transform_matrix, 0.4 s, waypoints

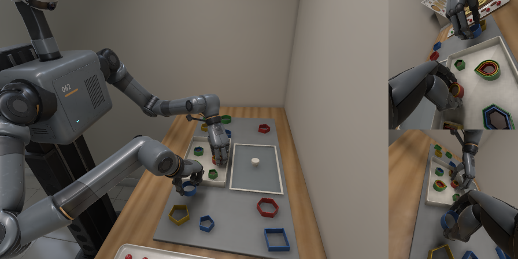R 492 -101 68, 0 0 -100, 49 87 0, 44, tips 17 14 123, 26 74 125, 6 75 125, -13 40 60. L 558 89 39, 0 0 -100, -52 86 0, 40, tips 16 -17 124, 26 -74 125, 6 -74 124, -13 -42 57. Base. Camera 671 -593 606, -23 82 -53, 97 22 -9
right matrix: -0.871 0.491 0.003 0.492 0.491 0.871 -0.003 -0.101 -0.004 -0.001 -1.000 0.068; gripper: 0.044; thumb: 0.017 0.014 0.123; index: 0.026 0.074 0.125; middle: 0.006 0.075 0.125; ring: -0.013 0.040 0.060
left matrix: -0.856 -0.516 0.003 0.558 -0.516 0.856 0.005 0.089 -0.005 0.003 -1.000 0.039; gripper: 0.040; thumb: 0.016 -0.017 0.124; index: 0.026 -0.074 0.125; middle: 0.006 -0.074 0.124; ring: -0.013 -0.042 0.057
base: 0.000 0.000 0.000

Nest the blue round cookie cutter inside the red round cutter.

right matrix: -0.871 0.491 0.001 0.502 0.491 0.871 -0.002 -0.069 -0.002 -0.002 -1.000 0.076; gripper: 0.029; thumb: 0.018 0.027 0.122; index: 0.025 0.068 0.123; middle: 0.006 0.069 0.123; ring: -0.013 0.041 0.057
left matrix: -0.843 -0.538 0.003 0.558 -0.538 0.843 0.005 0.093 -0.005 0.002 -1.000 0.067; gripper: 0.073; thumb: 0.017 -0.002 0.124; index: 0.027 -0.091 0.125; middle: 0.006 -0.091 0.124; ring: -0.013 -0.040 0.065
